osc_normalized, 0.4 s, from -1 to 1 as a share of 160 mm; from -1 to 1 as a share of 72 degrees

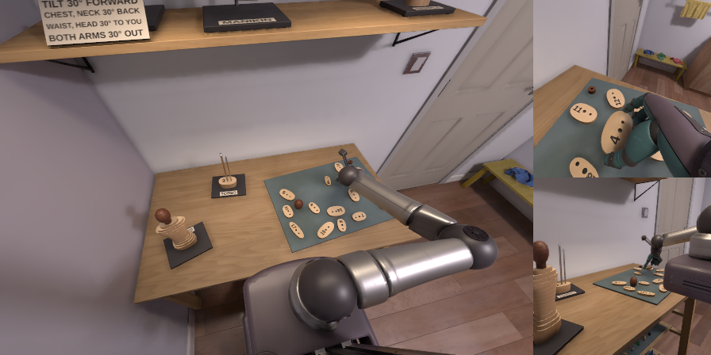R 506 -362 64, 45 3 -89, 5 -100 0, 54, tips 15 0 125, 16 93 126, 6 45 63, -10 42 56, -22 42 51. Base. Camera 15 135 807, 61 -13 -78, -21 -98 0

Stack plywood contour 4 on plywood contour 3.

[0.073, 0.466, 0.315, -0.005, 0.001, -0.016, 0.20, 0.000, 0.000, 0.000, 0.000, 0.000, 0.000, 0.000, 0.000, 0.000, 0.000, 0.000, 0.000, 0.000, 0.000, 0.000, 0.000, 0.000, 0.000]
